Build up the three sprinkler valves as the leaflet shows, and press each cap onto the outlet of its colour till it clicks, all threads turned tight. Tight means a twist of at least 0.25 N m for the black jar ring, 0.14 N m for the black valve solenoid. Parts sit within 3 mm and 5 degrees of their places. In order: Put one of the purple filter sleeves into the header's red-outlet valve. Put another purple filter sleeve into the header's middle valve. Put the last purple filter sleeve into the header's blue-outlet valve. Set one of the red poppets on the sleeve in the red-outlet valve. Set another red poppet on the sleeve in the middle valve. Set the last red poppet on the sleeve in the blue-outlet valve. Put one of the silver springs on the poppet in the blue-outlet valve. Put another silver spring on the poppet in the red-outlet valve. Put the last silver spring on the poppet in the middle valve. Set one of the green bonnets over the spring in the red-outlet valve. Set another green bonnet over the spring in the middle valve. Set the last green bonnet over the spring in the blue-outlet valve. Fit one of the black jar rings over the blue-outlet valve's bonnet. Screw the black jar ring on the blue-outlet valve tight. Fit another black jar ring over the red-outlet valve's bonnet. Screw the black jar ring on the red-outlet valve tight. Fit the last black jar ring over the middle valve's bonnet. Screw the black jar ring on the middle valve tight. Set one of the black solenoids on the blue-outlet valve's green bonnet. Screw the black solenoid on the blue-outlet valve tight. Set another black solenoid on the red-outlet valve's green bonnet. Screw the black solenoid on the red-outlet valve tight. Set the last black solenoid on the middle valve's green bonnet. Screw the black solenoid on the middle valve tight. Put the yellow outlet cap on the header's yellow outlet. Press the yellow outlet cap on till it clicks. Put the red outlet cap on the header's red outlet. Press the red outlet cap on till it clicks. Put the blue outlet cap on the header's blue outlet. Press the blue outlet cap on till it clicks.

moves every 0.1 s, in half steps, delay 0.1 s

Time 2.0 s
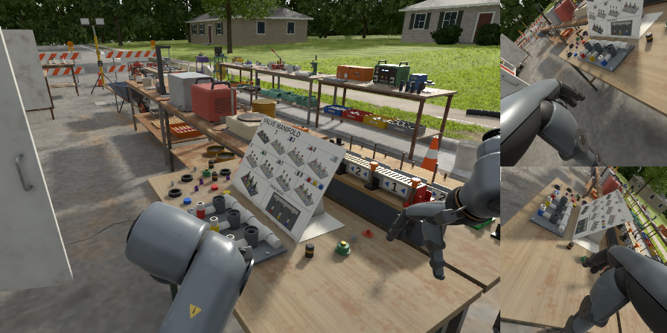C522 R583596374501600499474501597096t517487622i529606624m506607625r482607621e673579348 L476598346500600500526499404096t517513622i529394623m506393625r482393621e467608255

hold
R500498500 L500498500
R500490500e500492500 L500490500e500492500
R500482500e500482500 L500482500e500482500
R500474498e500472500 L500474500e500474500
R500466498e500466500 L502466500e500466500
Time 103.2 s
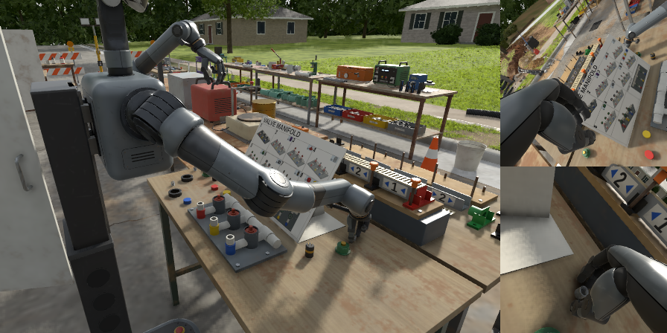C522 R590658476499600500550501587030t517523623i526570624m506570625r487540566e511580407 L461541580499600500401499513020t517471624i525435624m506435625r487460567e365544579

Rm500495500
Rt500504500i500496500m500495500
Rt500504500i500496500m500495500
Ri500496500m500495500
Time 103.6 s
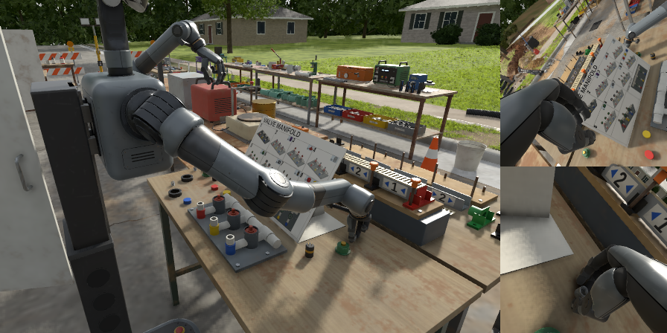C522 R590658476499600500550501587019t517528623i525565624m506563625r487540566e511580407 L461541580499600499401499513020t517471624i525435624m506435625r487460567e365544579

Rt500504500i500496500m500495500
Rt500504500i500496500m500495500
Rt500504500i500496500m500495500
Rt500499500i500496500m500500499
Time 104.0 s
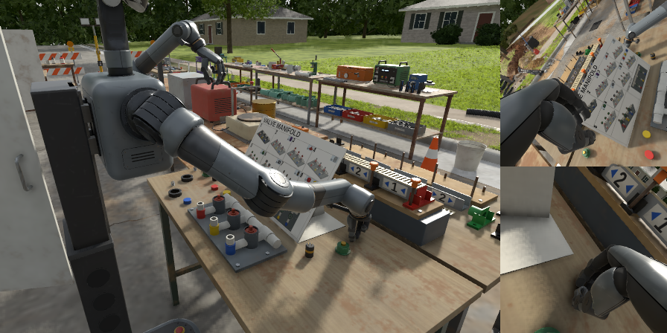C522 R590658476499600500550501587012t517531624i525560624m506559625r487540566e511580407 L461541580499600499401499513020t517471624i525435624m506435625r487460567e365544579

Ri500496500m500501499
Rt500505499i500500499m500497499
R500498500t500508498m500495499r500501498
R500494500t500507499i500501500m500496500r500500497
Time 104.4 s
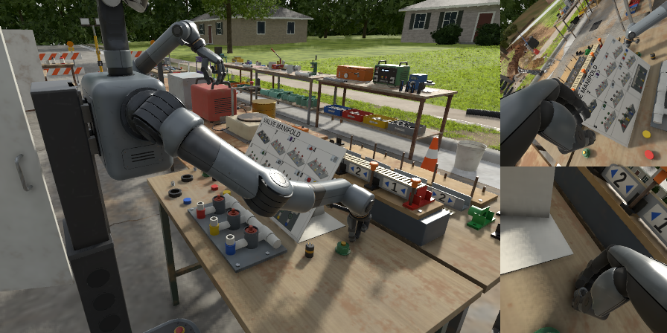C522 R590658476499600500550501587011t517531624i525560624m506558625r487540566e511580407 L461541580499600499401499513020t517471624i525435624m506435625r487460567e365544579

R502490500i500499500m500497499
R500492500t500504499m500496498r500500497
hold
R500500500
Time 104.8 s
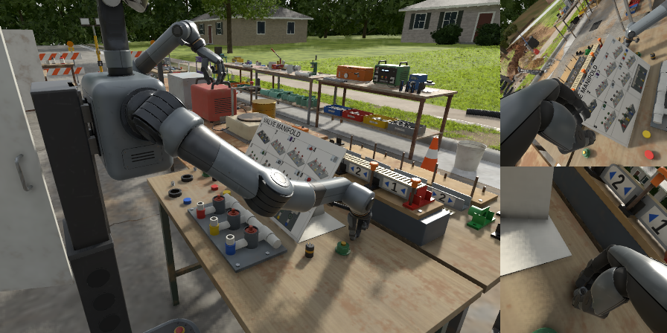C522 R590657476499600500550501587011t517532624i525560624m506558625r487540563e511579406 L461541580499600499401499513020t517471624i525435624m506435625r487460567e365544579

hold
R500498502 L500498500
R500488500e504484497 L500488500e500490500
R500472500t500505499r500501499e504468497 L500474500e500474500
R500460498e502458500 L500462498e500462500
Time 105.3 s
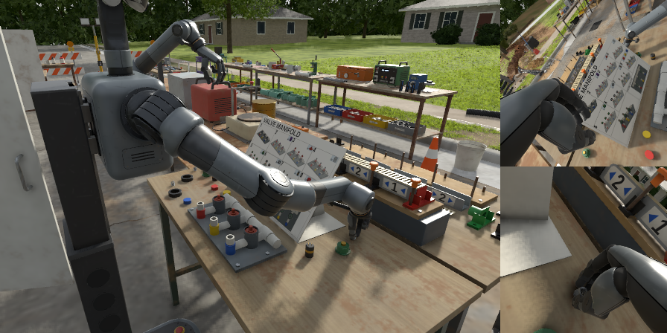C522 R590655477499600500550501587011t517531624i525560624m506558625r487540562e512576406 L461539580499600499401499513020t517471624i525435624m506435625r487460567e365541580

R498460498e500456502 L498458498e498458498
R500468498t500506499r500500499e500464502 L498466500e498466498
R500482500e500482502 L500482500
Rm500496498
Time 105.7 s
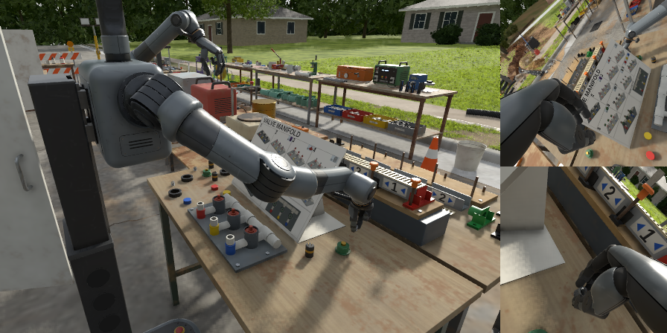C522 R590647476499600500550500587011t517532624i525560624m506558625r487541561e512569406 L461531580499600500401499513020t517471624i525435624m506435625r487460567e365534579

hold
L500500500
hold
hold
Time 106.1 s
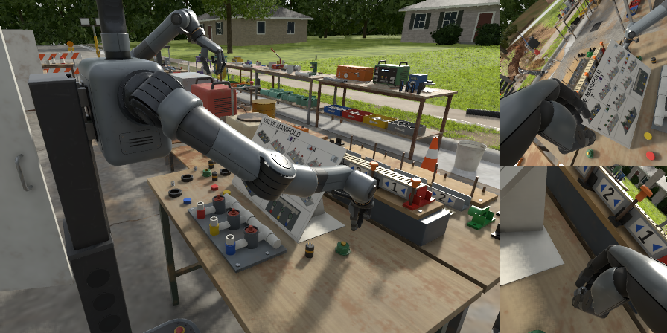C522 R590647476499600500550501587011t517532624i525560624m506558625r487541560e512569406 L461531580499600499401499513020t517471624i525435624m506435625r487460567e365534579

R489488494
R477472486500498500500
R452470474500494500500
R427476461500490500500
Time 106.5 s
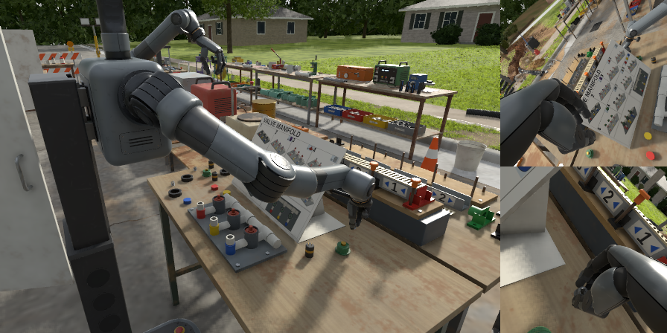C522 R587643475499600500549501587011t517532624i525560624m506558625r487541560e510567397 L461531580499600499401499513020t517471624i525435624m506435625r487460567e365534579

R409482452500486500500
R405484451500484500500
R403486451500482502500
R405486453500482502500
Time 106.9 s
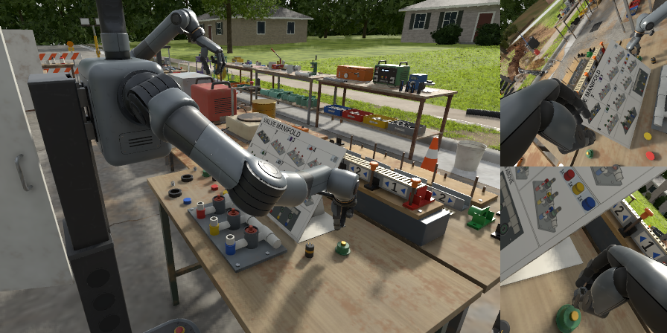C522 R567639464500600499539501592011t517532624i525560624m506558625r487541560e502562376 L461531580499600499401499513020t517471624i525435624m506435625r487460567e365534579

R402486458500480502500e469444433
R399486462500478502500
R397486471500478502500
R395486481500478502500
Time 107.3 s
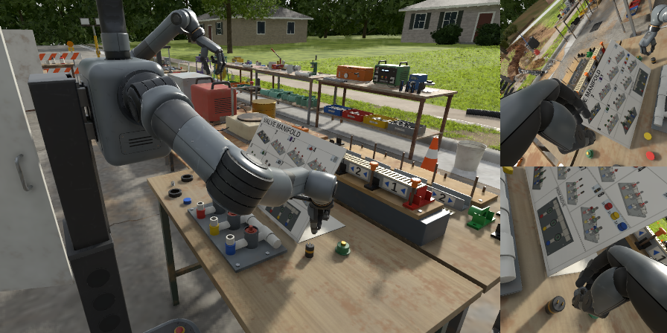C522 R545636455500600499525501597011t517532624i525560624m506558625r487541560e495549363 L461531580499600499401499513020t517471624i525435624m506435625r487460567e365534579

R395486494500476500500
R396486508500478500500
R399486523500480502500
R401486535500480502500
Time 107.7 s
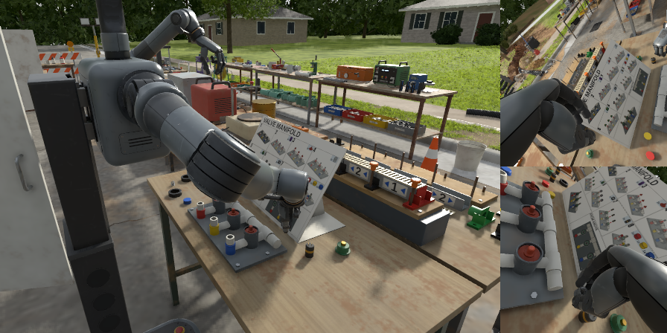C522 R522632455500600499508501600011t517532624i525560624m506558625r487541560e490543358 L461531580499600499401499513020t517471624i525435624m506435625r487460567e365534579

R411488537500482502500
R421490535500484500500
R442502525500484500500
R464518515500486502500
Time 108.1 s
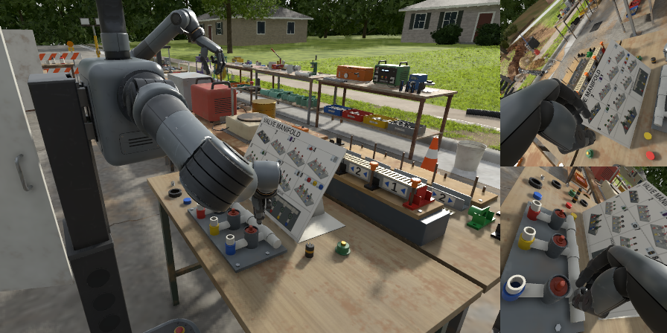C522 R503630463500600500495500600011t517532624i525560624m506558625r487541560e488549359 L461531580499600499401499513020t517471624i525435624m506435625r487460567e365534579

R483518509500492502500
hold
hold
R500500498
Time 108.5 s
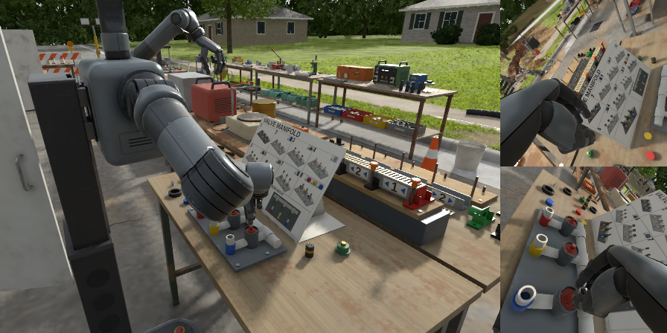C522 R500633464499600499490500599011t517532624i525560624m506558625r487541560e488552360 L461531580499600500401499513020t517471624i525435624m506435625r487460567e365534579

hold
R500508500
R500518502
R500522502502500500500
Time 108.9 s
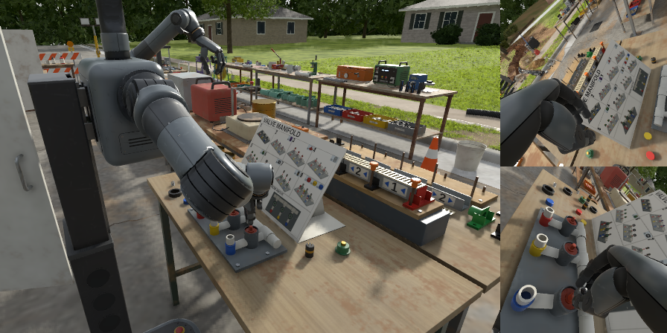C522 R499634464499600499490500599011t517532624i525560624m506558625r487541560e488554360 L461531580499600500401499513020t517471624i525435624m506435625r487460567e365534579

R500520502
R498518500
R498518500
R500514500
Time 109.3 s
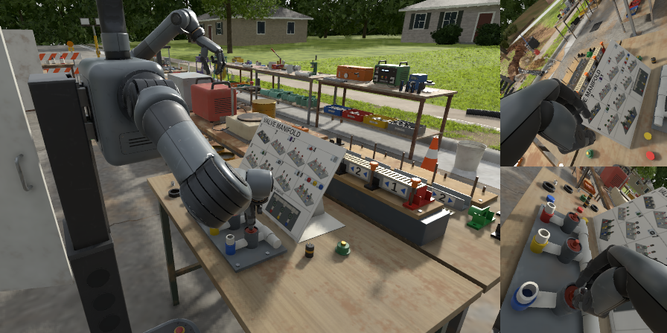C522 R499639465499600500490500599011t517532624i525560624m506558625r487541560e487557361 L461531580499600499401499513020t517471624i525435624m506435625r487460567e365534579

hold
hold
Rm500495498r500500499 L492514510500496500500t500501500i500499500m500499500
Rt500502499i500499500m500498499 L482532522500494500500t500506500i500495500m500495500
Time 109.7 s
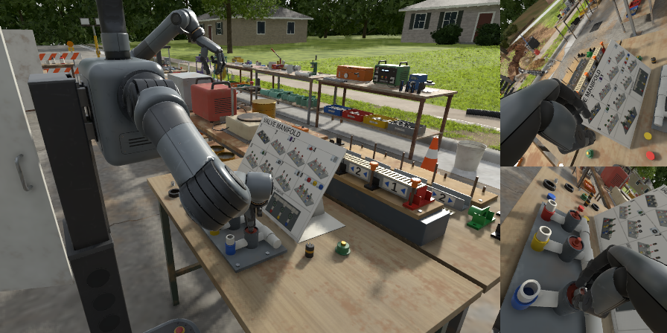C522 R500640465499600500490500599011t517532624i525560624m506558625r487541560e487557361 L461532580499600500401499513020t517471624i525435624m506435625r487460567e364535579

R498500500500498500500t500499500i500501500m500501500r500500501 L475556531500492500500
Rt500499500r500500501 L471574538500490500500t500504500
Rt500498500i500502500m500502500 L469584541500490500500
R500500498500498500500t500498500i500503500m500502500 L469588541500488500500
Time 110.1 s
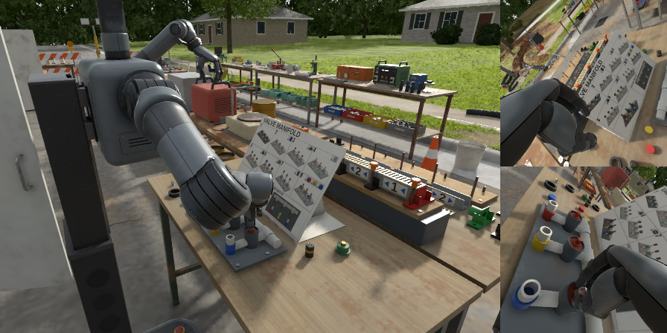C522 R499640465499600500489500599013t517530624i525561624m506560625r487541560e487557361 L455545588499600499400499506030t517476624i526430624m506430625r487460567e358548574

Rt500496500i500504500m500504500 L469590539502488500500
Rt500496500i501505500m500507500r500499503 L469590541502486500500
R500500500500498500500r500499504 L469588541500486500500
R500496502i500503500r500499505 L469588541500486502500
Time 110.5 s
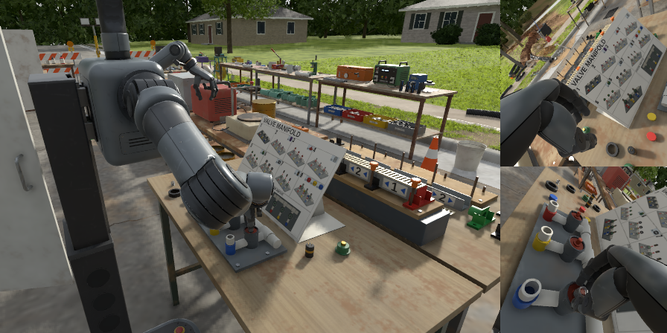C522 R499640464499600500488499599022t517526624i525565624m506565625r487541562e488557361 L448565597500600499400500496030t517476624i526430624m506430625r487460567e351559565

R504476501500502500500 L469590541500484502500
R510450498500506500500r500500502 L469590541500484500500
R529432490 L467588541502486500500
R548422487 L467588541502484500500
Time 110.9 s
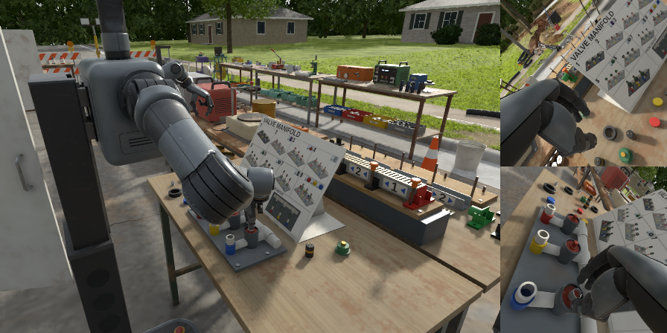C522 R501633464499600500490500599025t517526624i525567624m506567625r487540566e490548359 L441585606499600499401499485030t517476624i526430624m506430625r487460567e346566557

R564418484t500501500 L469590541500484500500
R570418483 L471590542500484500500
R572420482 L471588542502484500500
R570420483 L469590539502486500500
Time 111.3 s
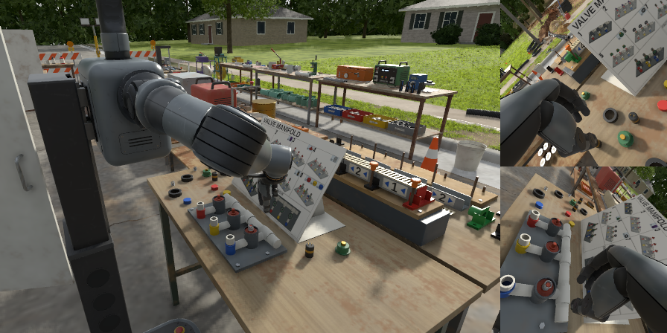C522 R515615460500600500490500599025t517526624i525567624m506567625r487540566e495526360 L434606615500600499404499473030t517476624i526430624m506430625r487460567e345572552

R568418483498498502500 L468590537500486500500
R568418481 L469590539500486500500
R564424482 L472592536502486500500
R560430484 L476590533502488500500
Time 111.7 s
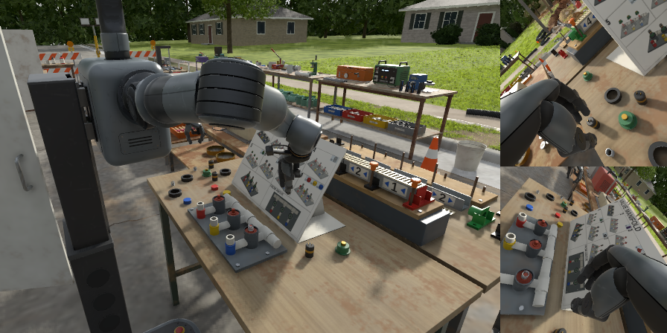C522 R531597456500600500489500599025t517526624i525567624m506567625r487540566e495514362 L426626623500600499407499463030t517476624i526430624m506430625r487460567e347577548

R552448486 L481582528502488500500
R542468488 L486572521500490500500
R523486492 L490558512500492500500
L495542507502492500500
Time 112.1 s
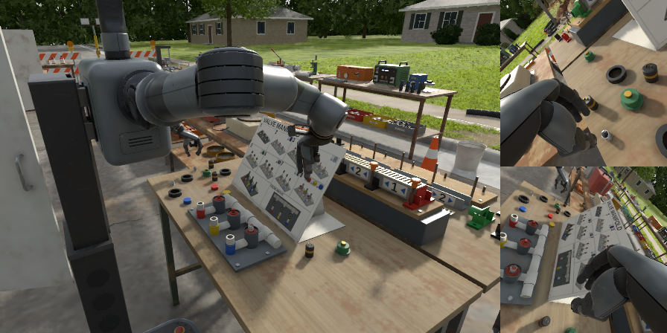C522 R540587454499600500489500599025t517526624i525567624m506567625r487540566e495514363 L422642628500600499410499456030t517476624i526430624m506430625r487460567e351580548

L496522503
hold
hold
hold
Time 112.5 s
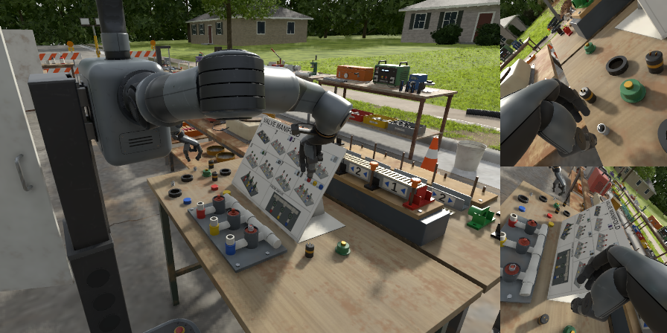C522 R541586454499600500489500599025t517526624i525567624m506567625r487540566e495514363 L422648629500600500412500453030t517476624i526430624m506430625r487460567e352582547

L507514493500498500500
L510530488
L508540490
L505542495498500500500
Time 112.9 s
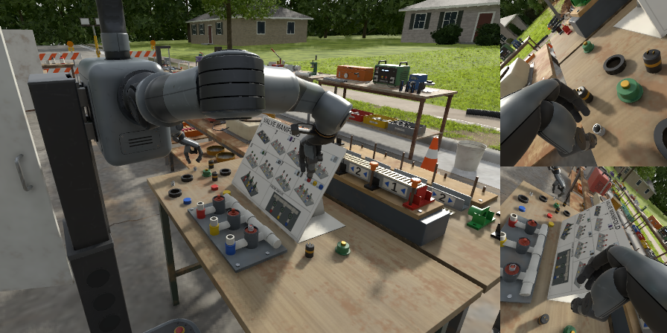C522 R541587454499600500489500599025t517526624i525567624m506567625r487540566e495514363 L423652628500600500412500452030t517476624i526430624m506430625r487460567e354584546

L502536498
L502526498500498500500
L500514498
hold
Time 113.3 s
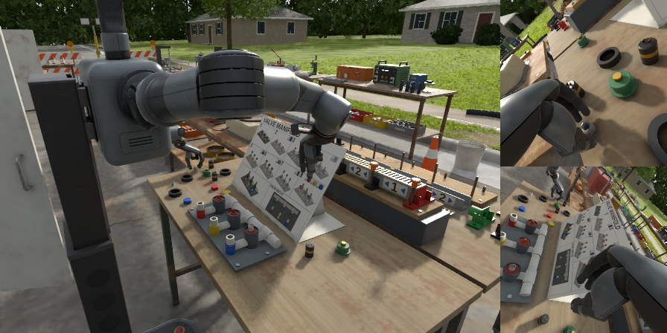C522 R541587454499600500489500599025t517526624i525567624m506567625r487540566e495514363 L423659627499600499412499452030t517476624i526430624m506430625r487460567e356585546

hold
L500500500t500496500i500502500m500503500
Lt500493500i500504500m500505500
Lm500505500
Lt500495500i500504500m500506500
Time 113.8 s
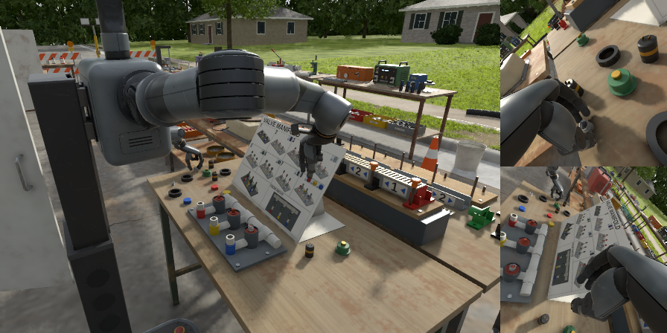C522 R541587454499600500489500599025t517526624i525567624m506567625r487540566e495514363 L423659627500600499413499452022t517472624i525433624m506434625r487460567e356585546

Lt500495500i500504500m500505500
Lt500496500i500504500m500506500
Lt500495500i500504500m500506500
Lt500501499i500504500m500501499
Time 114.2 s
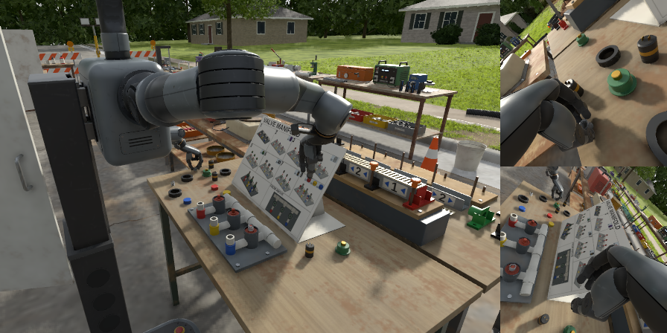C522 R541587454499600500489500599025t517526624i525567624m506567625r487540566e495514363 L423659627500600499413499452013t517467624i525437624m506439625r487460567e356585546

Li500504500m500499499
Lt500495499i500500499m500503499
Lt501491499m500505499r500500498
Lt501492499i500499500r500500497
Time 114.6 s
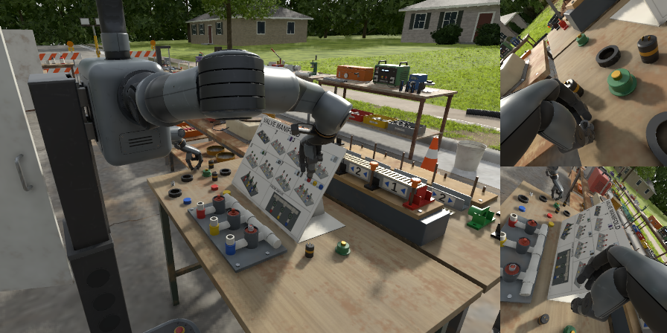C522 R541587454499600500489500599025t517526624i525567624m506567625r487540566e495514363 L423659627500600499413499452012t517468624i525439624m506440625r487460567e356585546

L500496500t500494499i500501500
L502476498r500500497
L504456489500502500500i500503499
R500500500 L516456458500508500500
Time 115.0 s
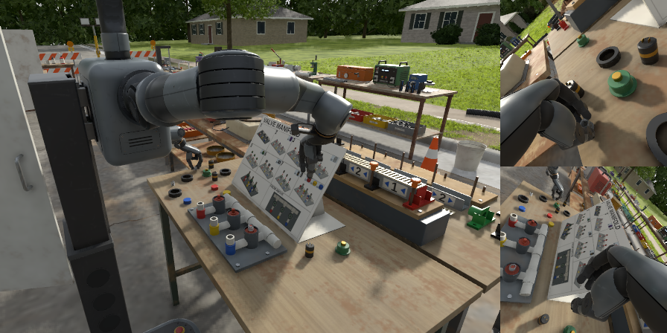C522 R541587454499600500489500599025t517526624i525567624m506567625r487540566e495514363 L424657627500600499413499451011t517466624i525438624m506440625r487460564e355585546

L529464425500512500500r500499499
L535474408500516500500r500499499
L539480403500518500500t500494498r500499499
L539482403500520500500t500493498m500505498r500499499
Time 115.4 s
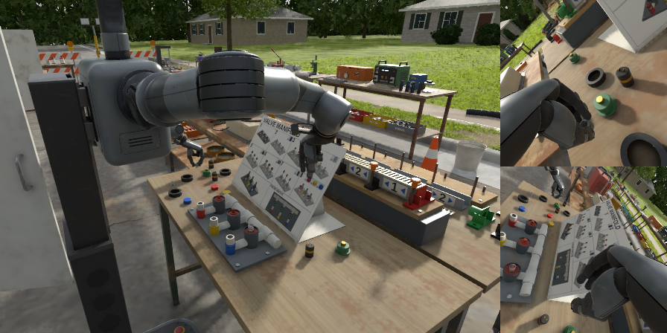C522 R541587454499600500489500599025t517526624i525567624m506567625r487540566e495514363 L430648610500600500408500461011t517467624i525438624m506440625r487459562e348584538

L539482403498522500500r500500498
L539482403498524500500i500502500
L540482403500526500500
L540482401500526500500
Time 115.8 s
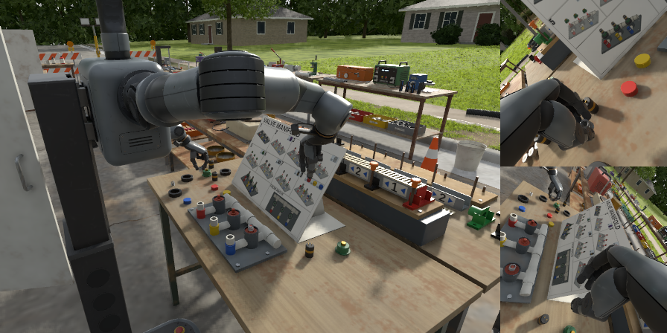C522 R541587454499600500489500599025t517526624i525567624m506567625r487540566e495514363 L439644588499600500403499477011t517466624i525438624m506440625r487459560e344584533

L539482403498526500500
L539482403498528500500
L539482403500528500500
L539482403500526500500e509512494
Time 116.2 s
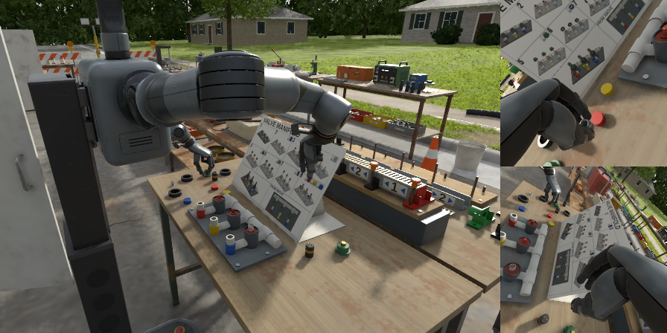C522 R541587454499600500489500599025t517526624i525567624m506567625r487540566e495514363 L448640566499600500400499498011t517466624i525438625m506440625r487459560e344584532

L540482403498526500500e516516497
L540480401498526500500e521516502
L539480403500526500500e523516504
L539482403500524498500e529518501
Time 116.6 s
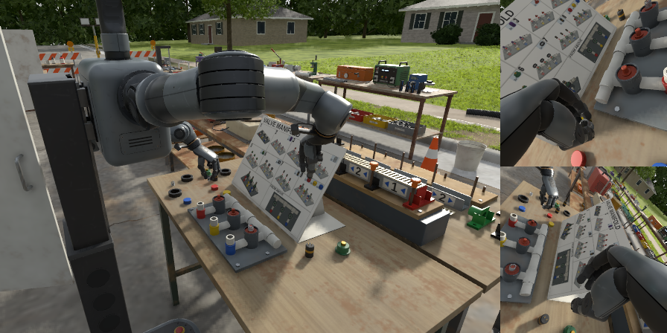C522 R541587454499600500489500599025t517526624i525567624m506567625r487540566e495514363 L456636544499600500402499518011t517466624i525438625m506440625r487459560e348588532

L539482407498522498500e535522500
L534484414500522500500e539522501
L529490425500520500500
L521504449498516500500
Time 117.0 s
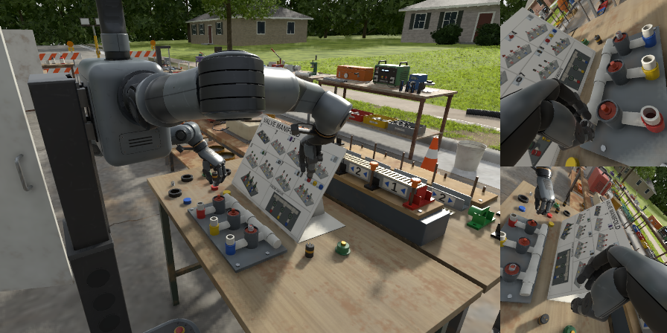C522 R541587454499600500489500599025t517526624i525567624m506567625r487540566e495514363 L465632524499600501406499535011t517466624i525438625m506440625r487459560e356592532

R500500500 L513518471498514500500
L506516487
hold
hold
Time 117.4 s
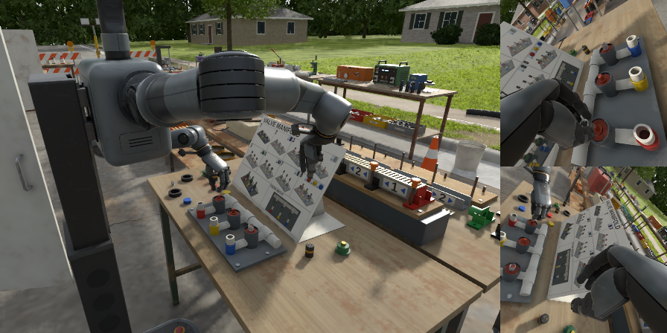C522 R541587454499600500489500599025t517526624i525567624m506567625r487540566e495514363 L467635519499600500409499542011t517466624i525438625m506440625r487459560e359593532

hold
L500508498500500498500
L501516496
L502520498
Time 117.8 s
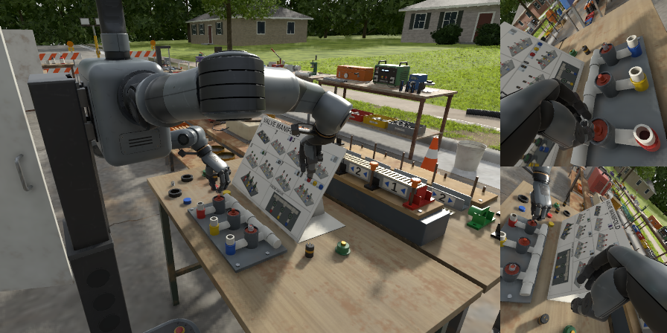C522 R541587454499600500489500599025t517526624i525567624m506567625r487540566e495514363 L467636518500600500409500542011t517466624i525438625m506440625r487459560e358593532

L500518500500502500500
L498520500
L500518500
L500510500
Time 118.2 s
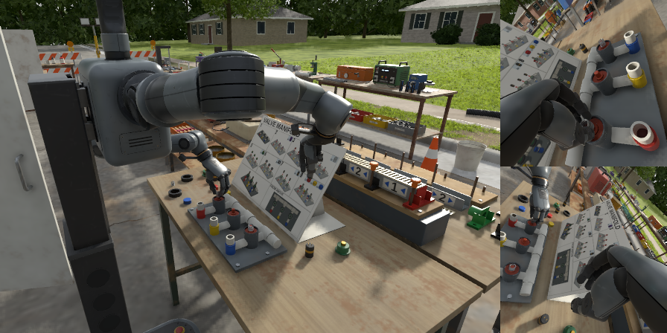C522 R541587454499600500489500599025t517526624i525567624m506567625r487540566e495514363 L467640518500600500410500543011t517466624i525438625m506440625r487459560e358593532

hold
L500500500
hold
Lt500496499m500504498
Lt500499500i500501500m500501500
L500500500500498500500t500501500i500499500m500499500
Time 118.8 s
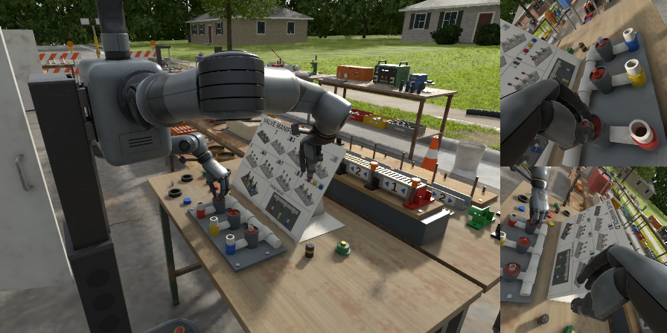C522 R541587454499600500489500599025t517526624i525567624m506567625r487540566e495514363 L467641518500600500410500543011t517467624i525438625m506440625r487459560e358593532

Lt500501500i500498500m500498500
Lt500502500i500497500m500498500
L500500500500498500500t500502500i500497500m500498500
Lt500506500i501494500m500494500r500500501
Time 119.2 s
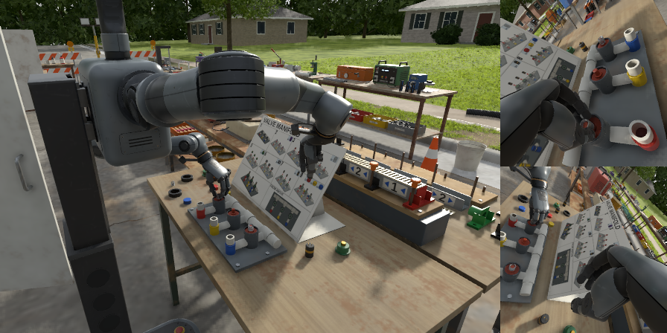C522 R541587454499600500489500599025t517526624i525567624m506567625r487540566e495514363 L467641518500600500409500542015t517469624i525436625m506438625r487459560e358594531

Lt500508499i501493500m500491499r500501504
L500500500500498500500i500495500m500493499r500501505
Li500498500r500501505
L498496500t500501500
